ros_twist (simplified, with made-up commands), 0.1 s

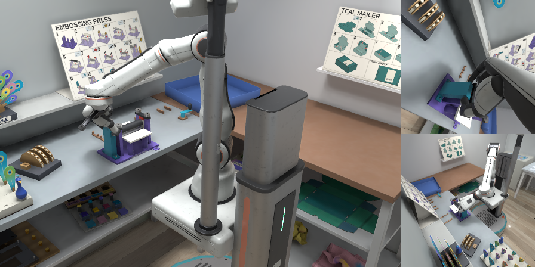R 517 101 119, 0 -54 -84, 100 -2 1, 33, tips 22 30 164, 21 105 168, 9 64 89, -14 61 80, -31 59 72. Base. Camera -752 971 889, 60 -66 -46, -73 -68 2

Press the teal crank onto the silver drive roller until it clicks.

twist: {linear: {x: -0.010, y: 0.019, z: 0.163}, angular: {x: 0.10, y: -0.05, z: -0.01}}
gripper: {position: 0.034}
thumb: {thumb_x: 0.005, thumb_y: -0.013, thumb_z: 0.004}
index: {index_x: 0.000, index_y: 0.000, index_z: 0.000}
middle: {middle_x: 0.000, middle_y: 0.000, middle_z: 0.030}
ring: {ring_x: 0.000, ring_y: 0.000, ring_z: 0.030}
little: {little_x: 0.000, little_y: 0.000, little_z: 0.030}
cmd_vel: {linear: {x: 0.000, y: 0.000}, angular: {z: 0.00}}
